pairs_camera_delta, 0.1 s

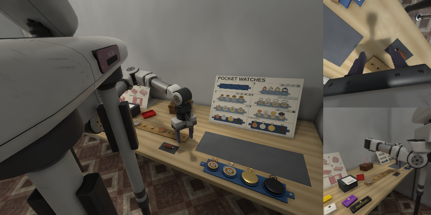R 115 151 731, 12 89 45, -91 28 -31, 59. Base. Camera 548, -11 -89 -45

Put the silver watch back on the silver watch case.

position x=-50 y=-16 z=+45 rotation rx=+0.1 ry=-0.2 rz=+0.3 | base forward=+0 left=+0 turn_left=+0.0
